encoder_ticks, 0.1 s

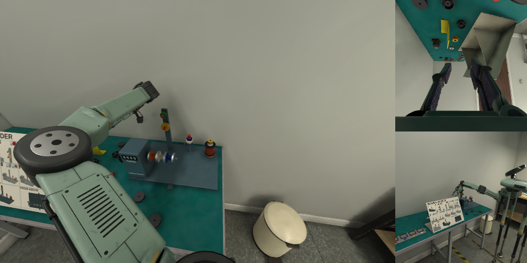R joints -68 114 98 77 120 108 78, 686 486 235, -23 81 -54, -97 -26 4, 42. Torso joints 608. Base. Camera 244 13 553, 80 11 -58, 14 -99 0
1272,3340,3162,2921,3414,3275,2938,42,608,0,0,2048

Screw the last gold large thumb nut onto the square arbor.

1270,3341,3161,2923,3414,3276,2937,42,608,8,12,2048
